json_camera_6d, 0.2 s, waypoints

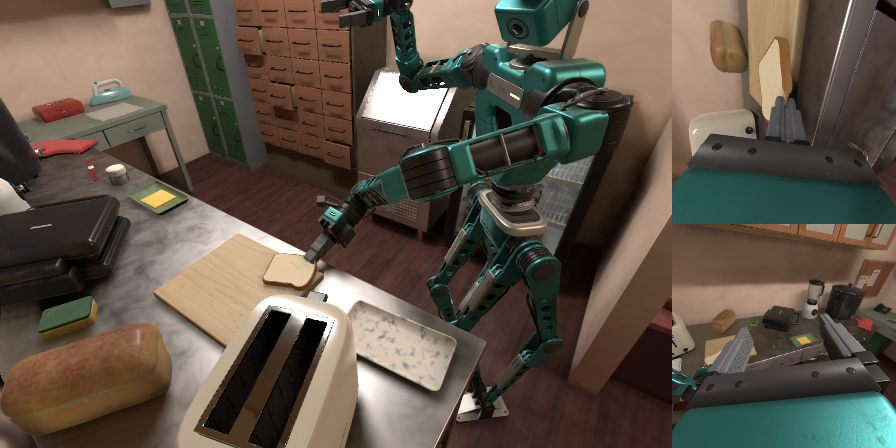R -5 -555 920, -88 37 -29, -47 -69 55, 94. L -58 82 837, -64 74 -20, 38 53 76, 2. Camera 589, -6 -80 -59
{"right": {"position": [-0.005, -0.555, 0.920], "rotation": [0.001, -0.618, -0.786, -0.469, -0.694, 0.546], "gripper": 0.094}, "left": {"position": [-0.058, 0.082, 0.837], "rotation": [-0.672, -0.407, 0.619, 0.379, 0.530, 0.759], "gripper": 0.002}}

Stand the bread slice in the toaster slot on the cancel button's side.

{"right": {"position": [-0.005, -0.555, 0.920], "rotation": [0.001, -0.618, -0.786, -0.469, -0.694, 0.546], "gripper": 0.094}, "left": {"position": [-0.069, 0.053, 0.802], "rotation": [-0.693, -0.415, 0.590, 0.440, 0.405, 0.801], "gripper": 0.004}}
